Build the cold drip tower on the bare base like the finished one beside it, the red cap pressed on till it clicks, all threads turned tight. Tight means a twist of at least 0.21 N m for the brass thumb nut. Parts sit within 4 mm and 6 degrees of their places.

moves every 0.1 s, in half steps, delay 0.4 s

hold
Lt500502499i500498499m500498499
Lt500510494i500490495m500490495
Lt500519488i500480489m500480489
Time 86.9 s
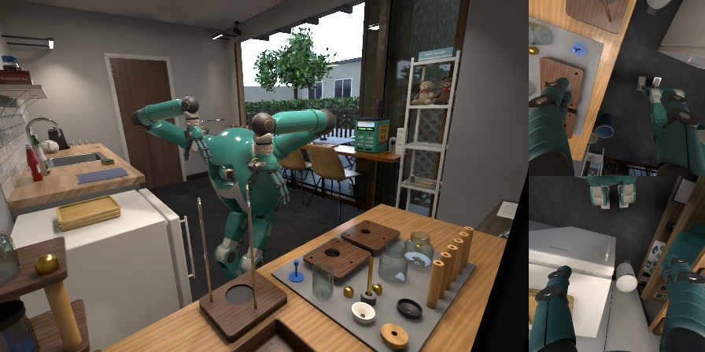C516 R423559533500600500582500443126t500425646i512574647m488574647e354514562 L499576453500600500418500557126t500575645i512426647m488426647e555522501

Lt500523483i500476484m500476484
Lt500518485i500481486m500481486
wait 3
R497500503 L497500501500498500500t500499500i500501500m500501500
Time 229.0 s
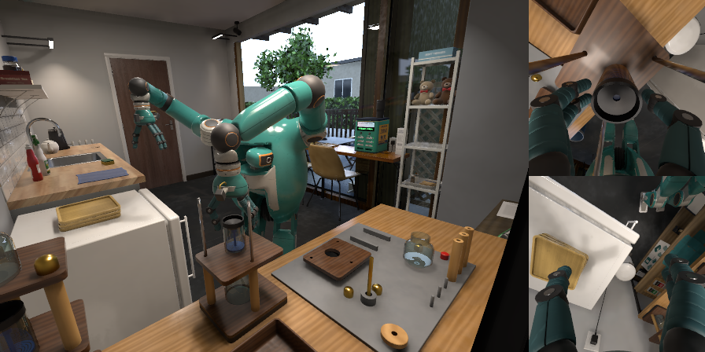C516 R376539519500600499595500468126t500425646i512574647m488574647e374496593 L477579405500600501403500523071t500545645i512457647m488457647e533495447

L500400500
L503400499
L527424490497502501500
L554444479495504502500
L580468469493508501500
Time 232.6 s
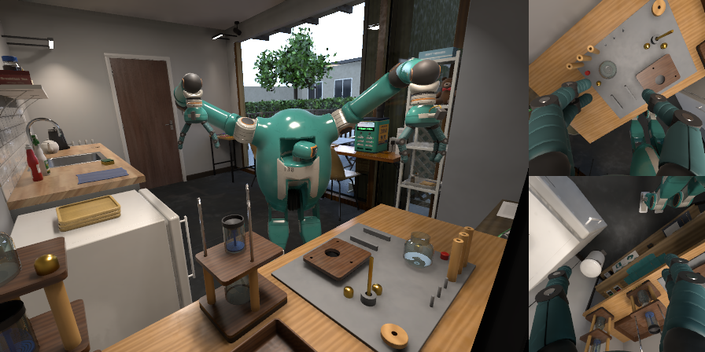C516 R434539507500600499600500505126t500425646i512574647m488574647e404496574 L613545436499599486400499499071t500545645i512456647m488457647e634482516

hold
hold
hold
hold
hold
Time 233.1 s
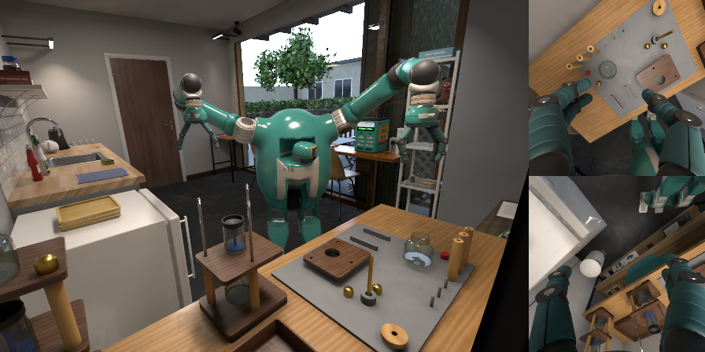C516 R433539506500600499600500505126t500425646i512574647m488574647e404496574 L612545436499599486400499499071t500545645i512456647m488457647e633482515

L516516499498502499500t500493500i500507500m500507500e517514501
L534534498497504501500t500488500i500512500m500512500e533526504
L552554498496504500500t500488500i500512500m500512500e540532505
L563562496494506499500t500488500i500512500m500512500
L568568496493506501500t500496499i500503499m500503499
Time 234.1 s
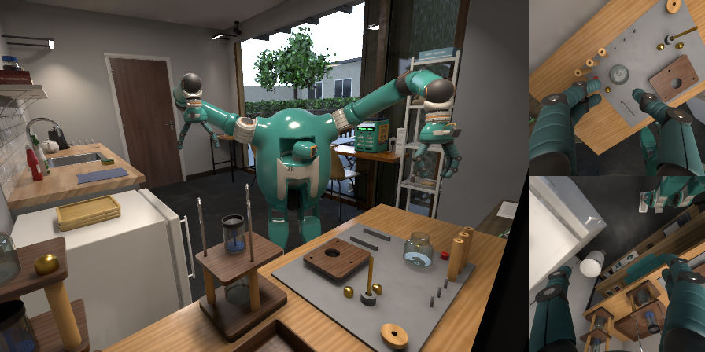C516 R433539506500600499600500505126t500425646i512574647m488574647e404496574 L627559435498598482400499504042t500530645i512471647m488471647e643490517

L566566495492506498500t500504502i500498501m500498501e519534502
L559560496494506499500t500503501e517536501
L545546499496504500500e513530500
L529528498
L515516500498502499500m500499500
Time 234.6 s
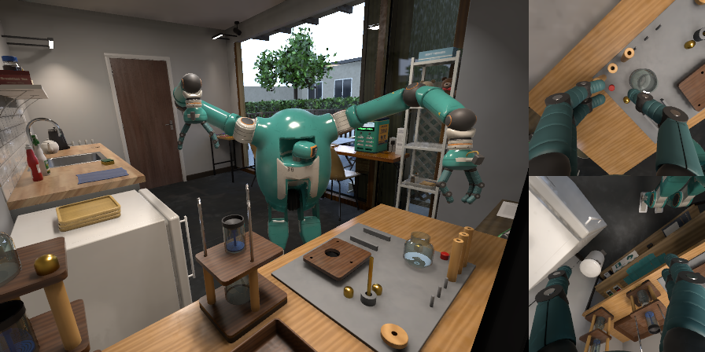C516 R433539506500600499600500505126t500425646i512574647m488574647e404496574 L646579434497597476401500510031t500524645i512476646m488476646e652502519

hold
L500500500500500500500
L500500500
hold
hold
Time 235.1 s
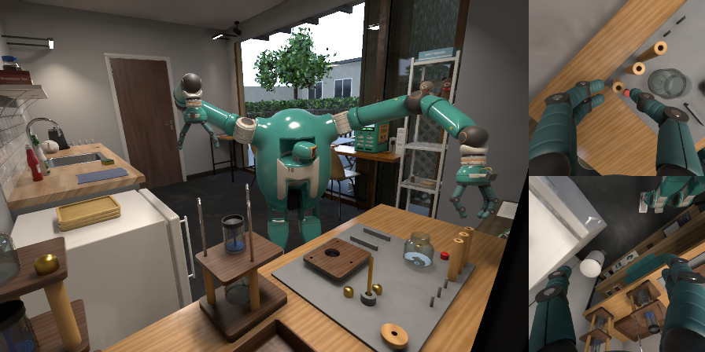C516 R433539506500600499600500505126t500425646i512574647m488574647e404496574 L657590433496596473401500514035t500527646i512475647m488475647e655508519

L496520500
L491540500
L493552501
L497554501
L499546502
L500532500
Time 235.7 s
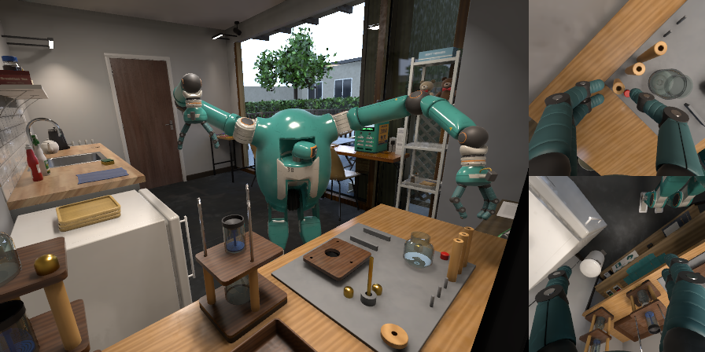C516 R433539506500600499600500505126t500425646i512574647m488574647e404496574 L657592433496596473401500514035t500527646i512475647m488474647e655509519

L500516500
hold
L500502500
hold
hold
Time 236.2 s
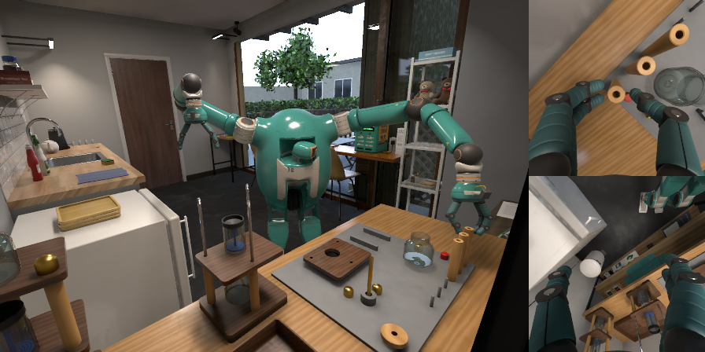C516 R433539506500600499600500505126t500425646i512574647m488574647e404496574 L656605433496596473401500514035t500527646i512475647m488474647e654515516

hold
Lt500495500i500505500m500505500
hold
Lt500495500i500506500m500505500
Lt500495500i500506500m500505500
Lt500495500i500506500m500505500
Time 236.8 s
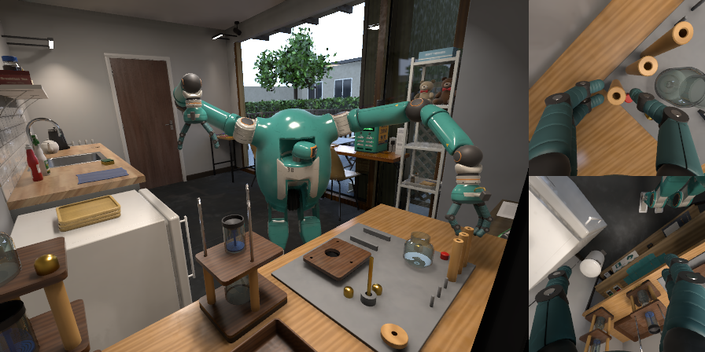C516 R433539506500600499600500505126t500425646i512574647m488574647e404496574 L656605433496596473401500514035t500527646i512475647m488474647e654515516

Lt500495500i500506500m500505500
Lt500495500i500506500m500505500
Lt500500499i500501500m500505500
Lt500497499i500503499m500501500
Lt500493497i500505497m500503498
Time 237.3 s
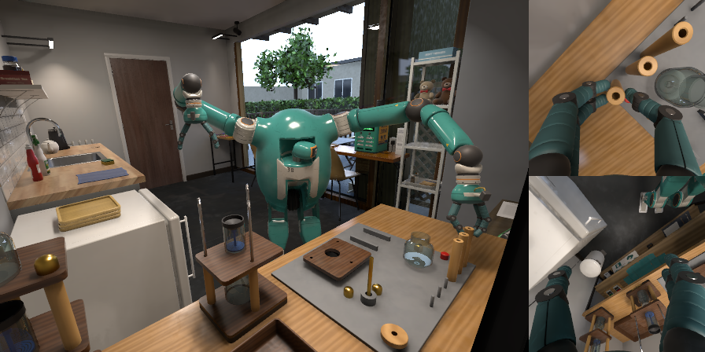C516 R433539506500600499600500505126t500425646i512574647m488574647e404496574 L656605433496596473401500514019t500519646i512483647m488482647e654515516

Lt500489496i500508497m500505497
Lt500491497i500506498m500504498
L500486500m500505499
L500464500i500507498
L500446500
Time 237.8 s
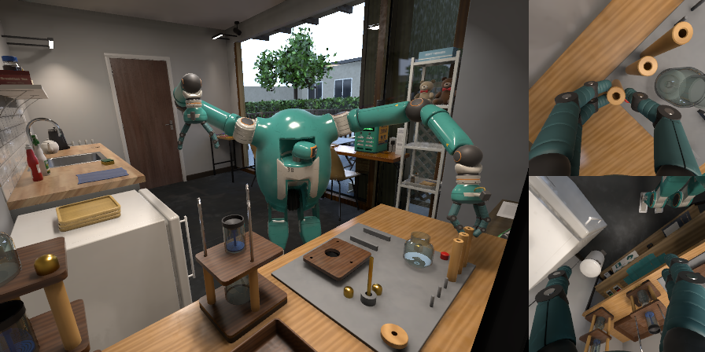C516 R433539506500600499600500505126t500425646i512574647m488574647e404496574 L656605433496596473401500514016t500518646i512485647m488484647e654515516

L500438500m500506498e500466515
L491428505e499458517
L482420511i500508497
L473412516502498501500t500492497
L462406520
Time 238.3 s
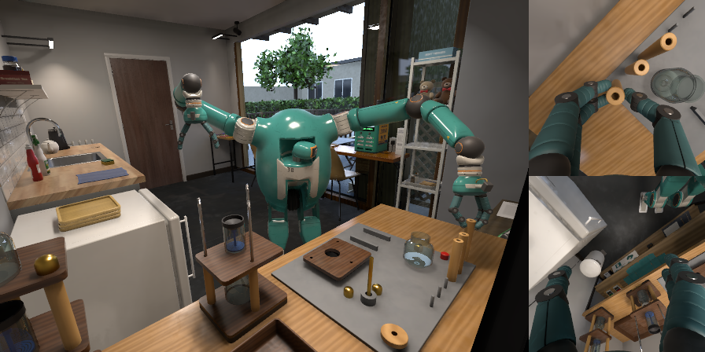C516 R433539506500600499600500505126t500425646i512574647m488574647e404496574 L656597433496596473401500514015t500517645i512484647m488484647e655512518

L457406522t500491497m500506498
L459406523503500499500
L459406523504500500500i500508497m500507497e491458520
L457404522t500490496i500509497e487456518
L456404524
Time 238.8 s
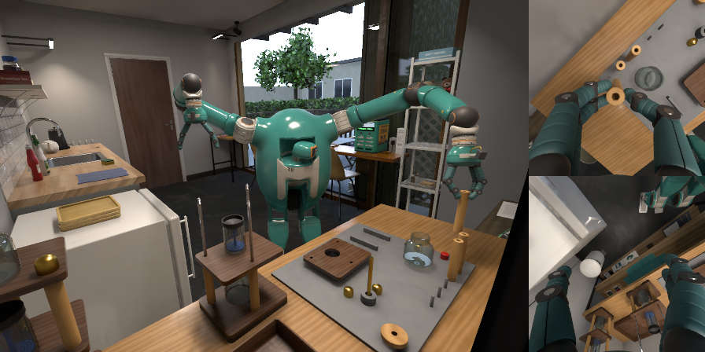C516 R433539506500600499600500505126t500425646i512574647m488574647e404496574 L648573437496596473401500513015t500517645i512485647m488484647e655500524

L456404524502498501500
L457408522504498500500
L457406522
L459408521e477464507
L459412521502500501500e474464508
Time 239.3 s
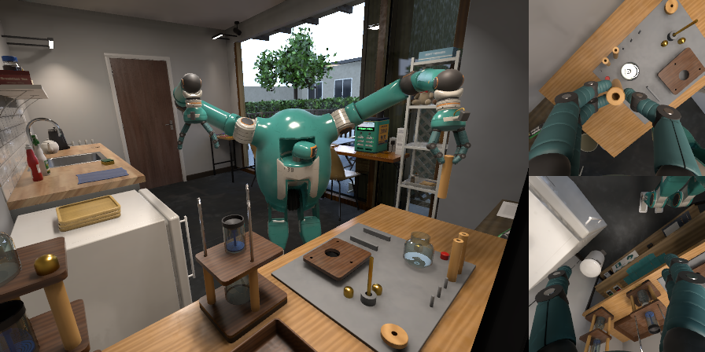C516 R433539506500600499600500505126t500425646i512574647m488574647e404496574 L637546443496597474401500513015t500517645i512485647m488484646e654489531

L467426518
L477452511
L486468507502500501500
hold
L500498500
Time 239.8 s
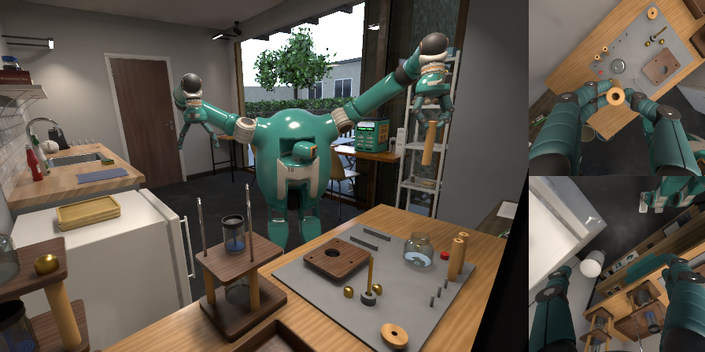C516 R433539506500600499600500505126t500425646i512574647m488574647e404496574 L625522449497597476401499512015t500517645i512485647m488484646e648480534

hold
hold
B501499498
B504495492
B508489484
B513483475
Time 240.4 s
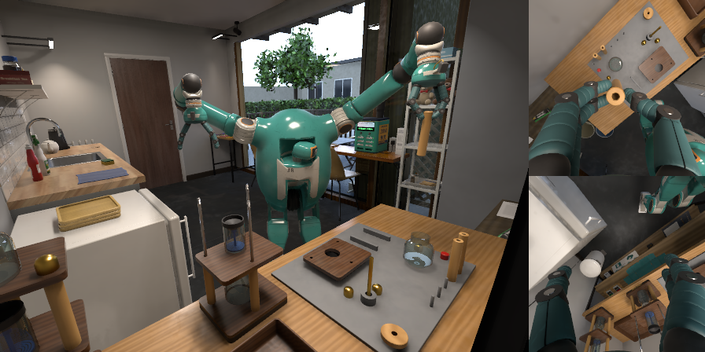C516 R433539506500600499600500505126t500425646i512574647m488574647e404496574 L623516451496597478401499512015t500517645i512485647m488484646e646477533

B517478467
B519474460
B522470454
B524467450
B525465447
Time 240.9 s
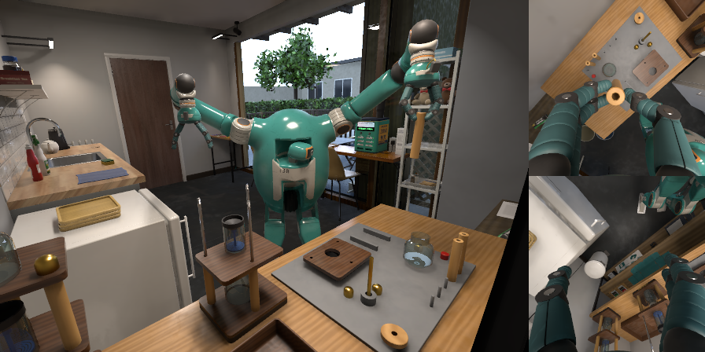C516 R424539508500600499600500499126t500425646i512574647m488574647e400496577 L610516441495597478402499518015t500517645i512485647m488484646e640477525

B526464446
B527463444
B525464446
B524465448
B523468453
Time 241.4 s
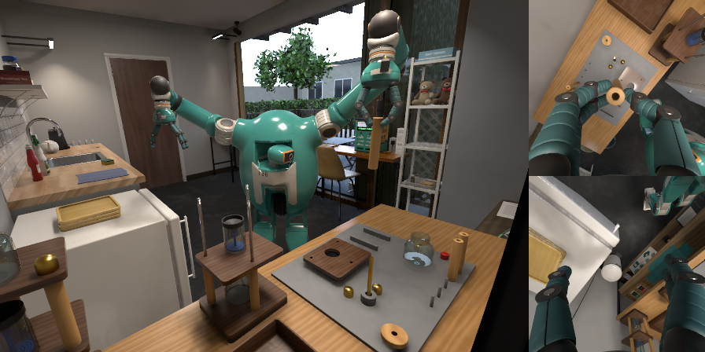C516 R396539517500600499598500480126t500425646i512574647m488574647e386496588 L566516416491597479407499536015t500517645i512485647m488484646e612477495

B521472457
B518476463
L504500500499500502500 B514481470
B510486478
B506492487
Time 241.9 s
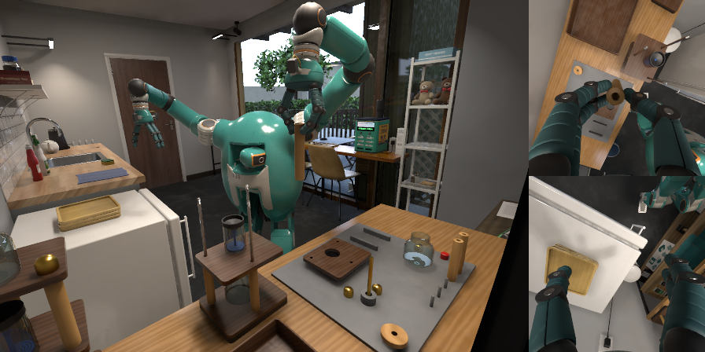C516 R368539532500600499592500462126t500425646i512574647m488574647e372496604 L515516400487597481415499553015t500517645i512485647m488484646e575477467

hold
hold
hold
hold
hold
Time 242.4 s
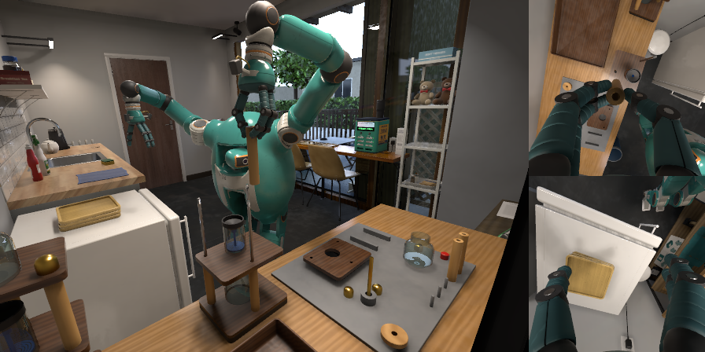C516 R357539540500600499589500454126t500425646i512574647m488574647e367496614 L492516396485597482421499561015t500517645i512485647m488484646e555477456

hold
L500500500
hold
hold
hold
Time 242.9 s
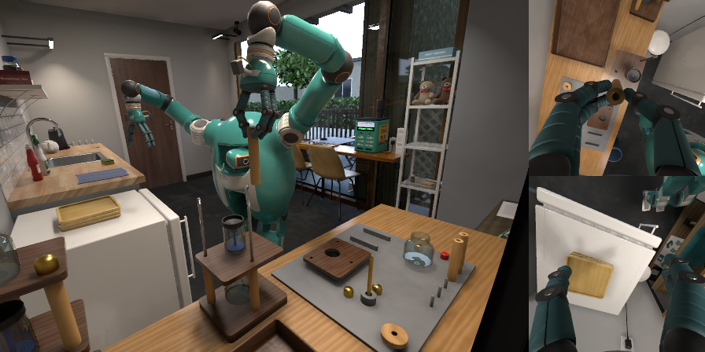C516 R357539540500600499589500454126t500425646i512574647m488574647e367496613 L493516396485597482420499561015t500517645i512485647m488484646e555478456

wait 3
L490506489497500501500
L479514479496500500500
L479520479494500499500
L484522482
L492522490497500501500
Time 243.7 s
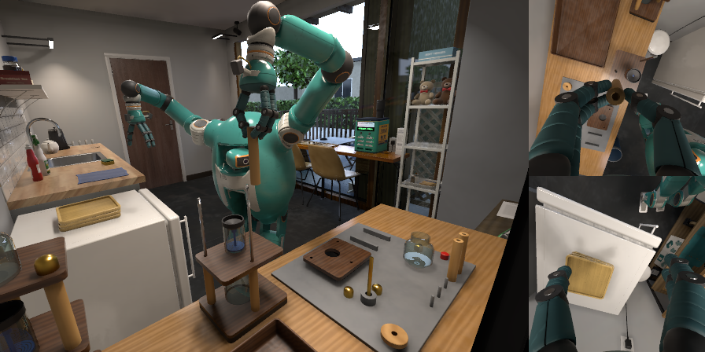C516 R357539540500600499589500454126t500425646i512574647m488574647e367496613 L493516396485597482420499561015t500517645i512485647m488484646e555478456

L497520497
L500512500
hold
hold
hold
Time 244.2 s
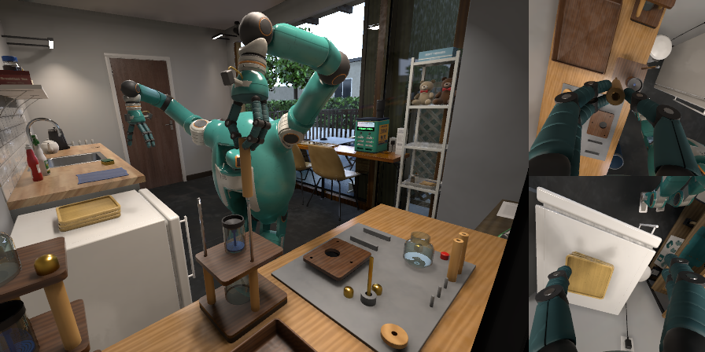C516 R357539540500600499589500454126t500425646i512574647m488574647e367496613 L489522391485596478420501561015t500517645i512485647m488484646e552479453

L500506500
L500512500
L500512500
L500512500
L496510494503500497500
L493510490504500495500
L493514492503500497500
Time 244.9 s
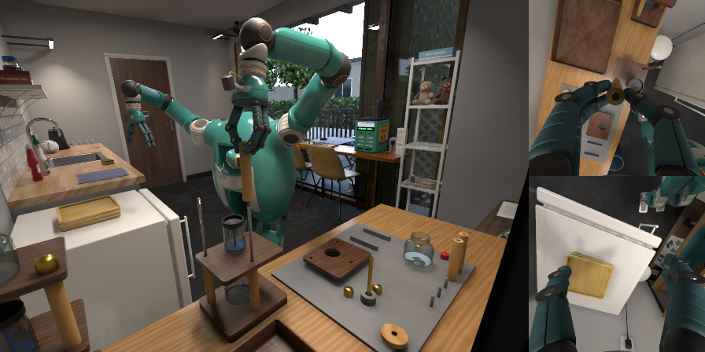C516 R357539540500600499589500454126t500425646i512574647m488574647e367496613 L489524391485596478420501561015t500517645i512485647m488484646e552480453

L497518497
hold
hold
hold
L500500500
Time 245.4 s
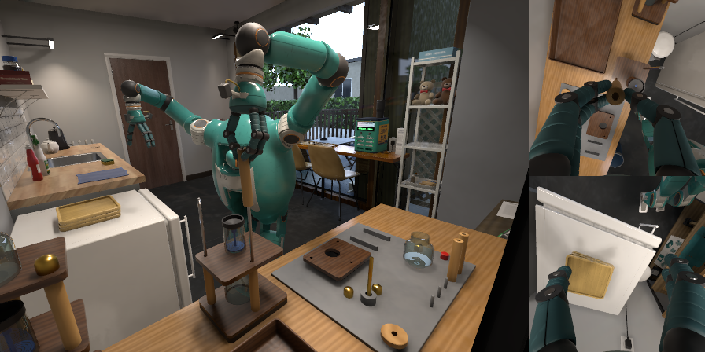C516 R357539540500600499589500454126t500425646i512574647m488574647e367496613 L487528390487597481420501561015t500517645i512485647m488484646e550480451

L500504500
L505522504497500501500
L507542508495500502500e524506505
L506562507497500503500e528514502
L503574503498500504500e521518497
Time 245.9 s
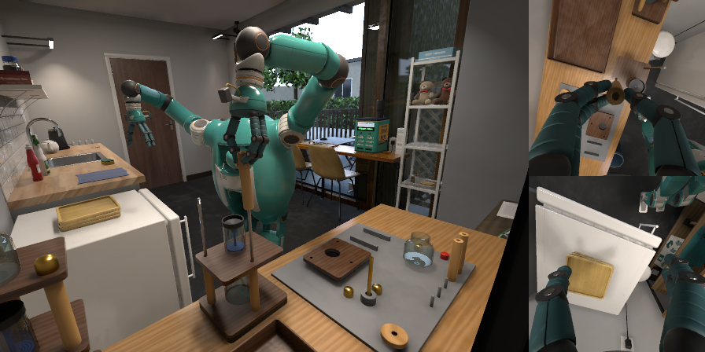C516 R357539540500600499589500454126t500425646i512574647m488574647e367496613 L487529390487597481420501561015t500517645i512485647m488484646e550481451

L502582501
L501578498
L500572500
L500564500
L501548498
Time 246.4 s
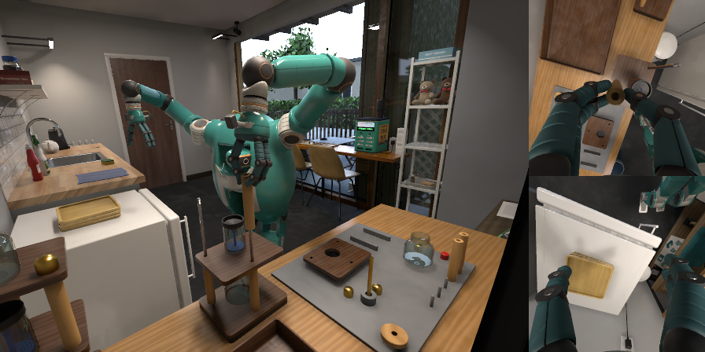C516 R357539540500600499589500454126t500425646i512574647m488574647e367496613 L489544391485596478420501561015t500517645i512485647m488484646e555484451

L501532498
L501524498
L500522500
L500514500
hold
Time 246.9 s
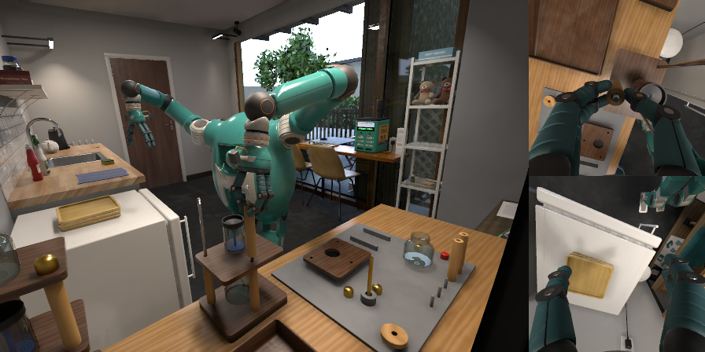C516 R357539540500600499589500454126t500425646i512574647m488574647e367496613 L489561391485596478420501561015t500517645i512485647m488484646e556489448

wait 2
Lt500495498i500504498m500503499
Lt500501500i500501500m500501500
Lt500501500i500499500m500498500
Lt500502500i500497500m500497500
Lt500503500i500496500m500496500
Lt500506500i500492500m500493500
Lm500495500
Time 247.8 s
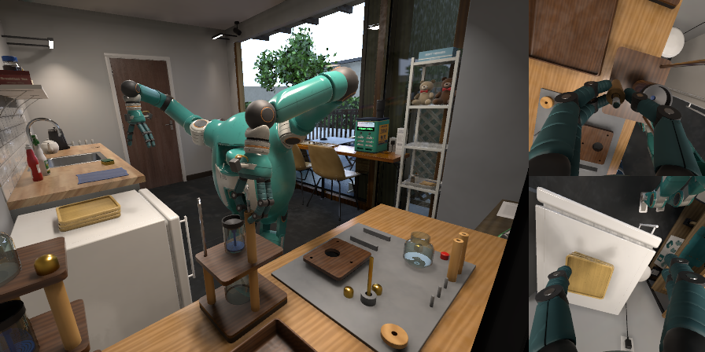C516 R357539540500600499589500454126t500425646i512574647m488574647e367496613 L489565391485596478420501561016t500518645i512485647m488484646e556491447

hold
hold
hold
L500488500e496488505
L500464500e498484508
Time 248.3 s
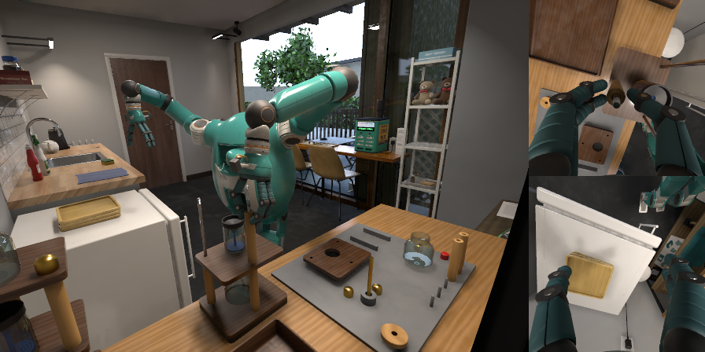C516 R357539540500600499589500454126t500425646i512574647m488574647e367496613 L489565391485596478420501561029t500524646i512478647m488478646e556491447

L502436496e502484510
L509418491m500499501e503482512
L524428472
L542462447
L547494440500500500500
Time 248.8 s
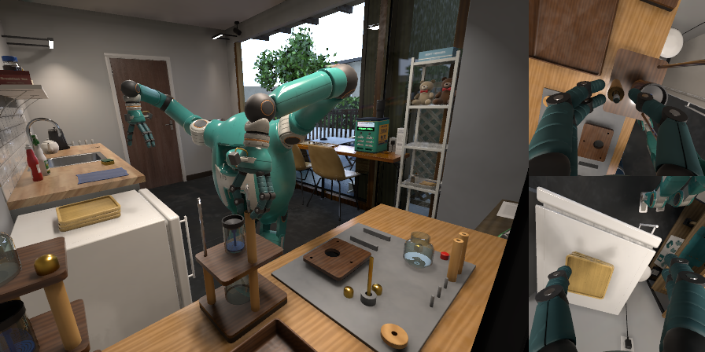C516 R357539540500600499589500454126t500425646i512574647m488574647e367496613 L489559391485596478421501561031t500525646i512476647m488477646e556489448

L538500451
L524500472
hold
hold
hold
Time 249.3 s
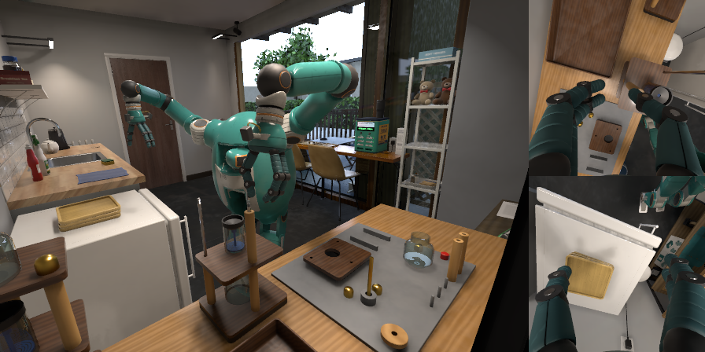C516 R357539540500600499589500454126t500425646i512574647m488574647e367496613 L498547380484596478421500561032t500525646i512476647m488476647e557488449

hold
B499502503
B496506510
B491511520
B486517531
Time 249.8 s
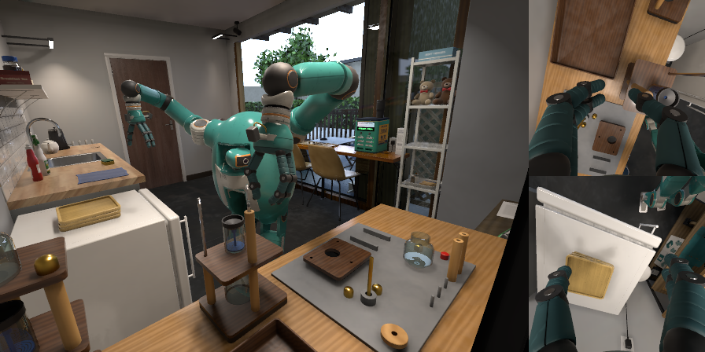C516 R357539540500600499589500454126t500425646i512574647m488574647e367496613 L500547378484596478421501561032t500525646i512476647m488476647e557489448

B482522540
B478527549
B475530554
L502500501 B473532559
B472532561
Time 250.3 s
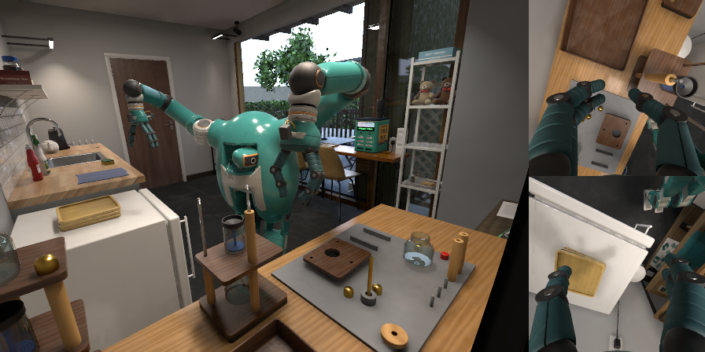C516 R365539532500600499592500460126t500425646i512574647m488574647e369496608 L519547381486596477416501555032t500525646i512476647m488476647e568489454

B473532561
B473532559
B475530555
B478527550
B481523543
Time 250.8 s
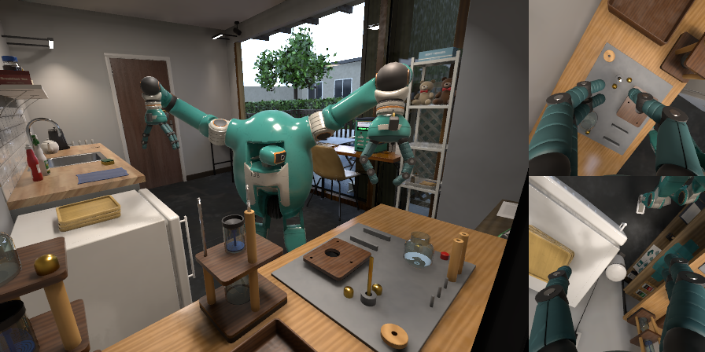C516 R393539514500600499598500481126t500425646i512574647m488574647e379496589 L576547400491596474406501535032t500525646i512476647m488476647e606489480

B485519535
B489513525
B494507514
hold
hold
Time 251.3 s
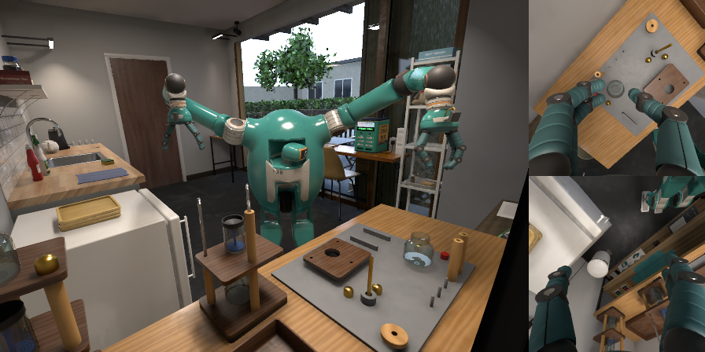C516 R420539503500600499600500501126t500425646i512574647m488574647e393496573 L622547427496596473401501516032t500525646i512476647m488476647e637489513

hold
hold
hold
hold
hold
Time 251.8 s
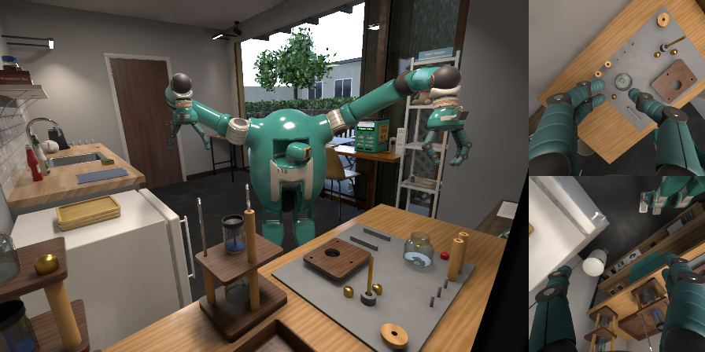C516 R425539501500600499600500504126t500425646i512574647m488574647e397496570 L629547432497596473401501513032t500525646i512476647m488476647e644489522

hold
hold
hold
L508518497t500502500i500498500m500498500
L516540494
